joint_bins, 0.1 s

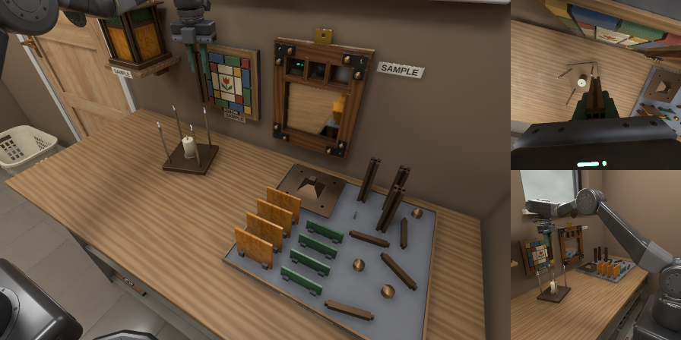R joints -6 59 23 0 98 -11, 773 11 320, 0 0 -100, 30 -95 0, 24. Torso joints 521. Base. Camera 188 -522 596, 64 39 -66, 50 -87 -3

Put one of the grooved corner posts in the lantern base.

127 129 130 128 126 129 1 128 128 128 128
